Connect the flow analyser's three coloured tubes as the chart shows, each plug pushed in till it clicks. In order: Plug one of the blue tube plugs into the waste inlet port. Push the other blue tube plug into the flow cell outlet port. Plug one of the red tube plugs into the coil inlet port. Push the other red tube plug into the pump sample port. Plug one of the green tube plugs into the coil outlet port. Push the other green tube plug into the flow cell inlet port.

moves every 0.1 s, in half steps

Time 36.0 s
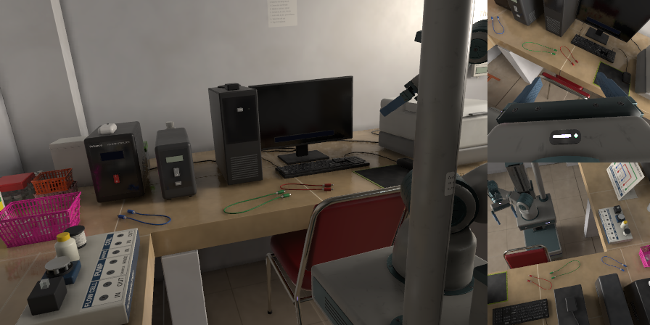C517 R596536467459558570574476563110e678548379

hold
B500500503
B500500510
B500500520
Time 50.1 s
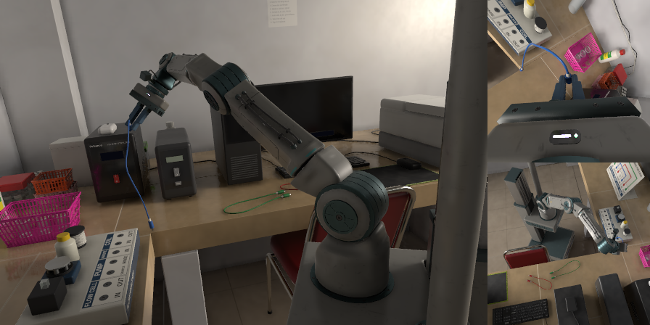C517 R408544507437572472423447535011e489517449

R513492500467518495500
R514492498467518495500
R514494496466518493500e502508510
R512502497465518492500
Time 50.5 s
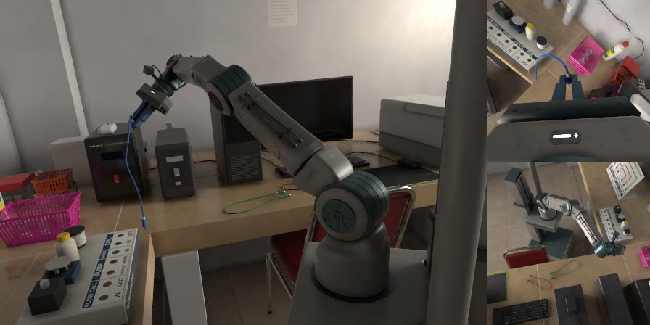C517 R411542506435567463428461557011e491518452

R508512494465516492500
R506530493466516493500
R500550491471514494500
R490570483478510495500
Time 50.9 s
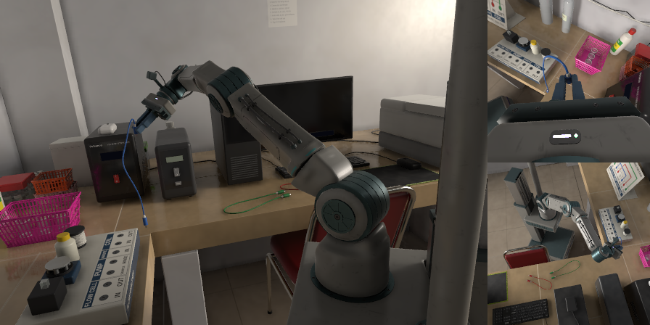C517 R412549505434560456434480572011e491519453

R485582476487506495500
R484578461492504497500
R485568443492504497500
R491552423494504496500e483466439
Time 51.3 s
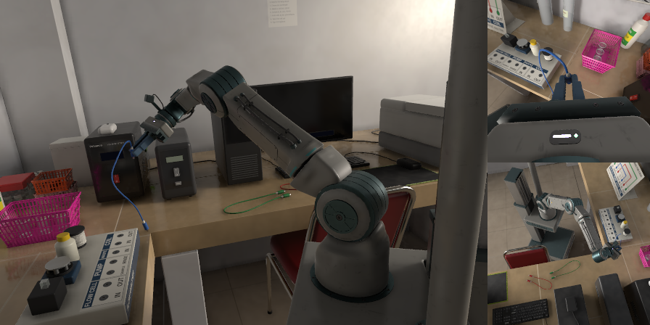C517 R409565497433558453436488576011e487517447

R495542408494502496500e487458429
R499534397495502498500e495454427
R502534394495502498500
R505534392495502498500
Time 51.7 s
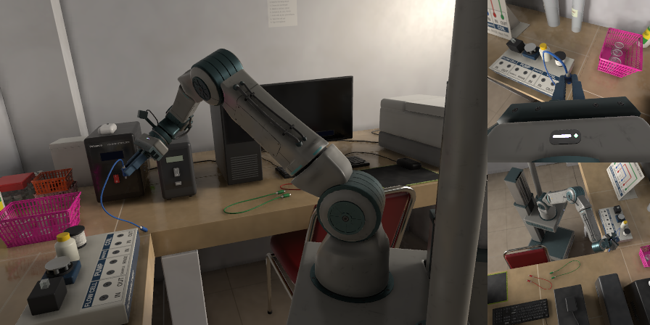C517 R408573476433556452438492578011e486508432

R505532392494500496500
R503532391494500496500
R503534391495502498500
R504536393495502498500e509476448
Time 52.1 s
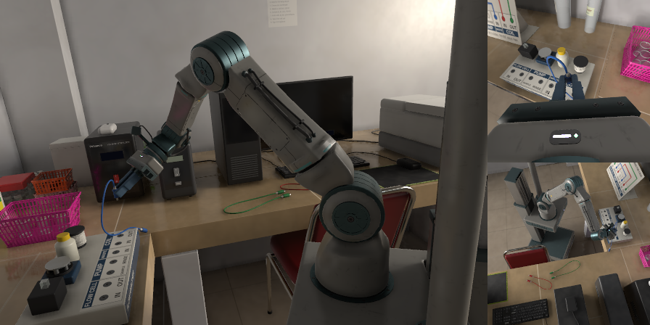C517 R409581453433555451439497579011e489500420

R504538399497502497500e504484452
R504550421497500497500
R504556446497500499500
R501554473
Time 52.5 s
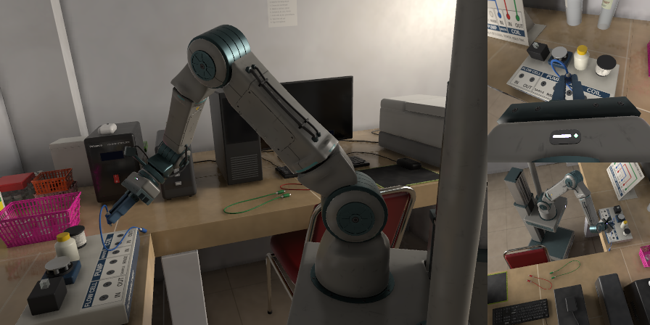C517 R410591436433555450440499580011e488499413

R499540489
R500522500
R501506502
hold
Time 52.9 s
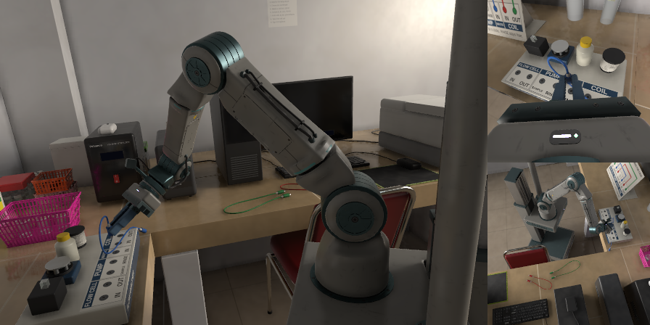C517 R409596435433555450440499580011e486501414

hold
hold
hold
hold
R501514502
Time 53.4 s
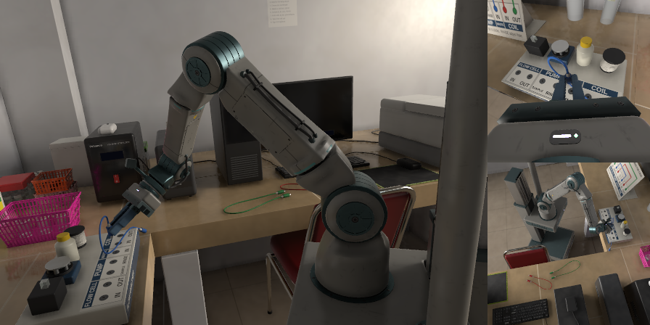C517 R410596435433555450440499580011e486501414

R500530504
R501536506
R503532505
R502528504
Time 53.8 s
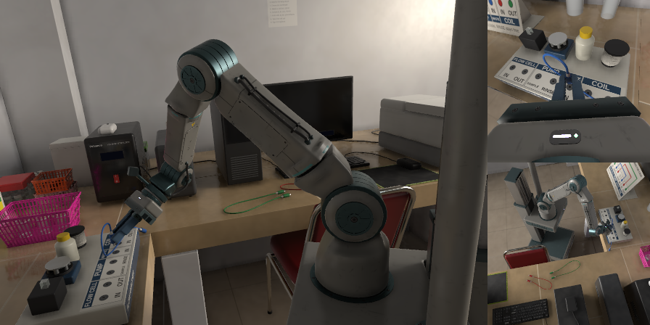C517 R410603436433555450440499580011e482505416

R500522500500502500500
R500514500
hold
R500500500
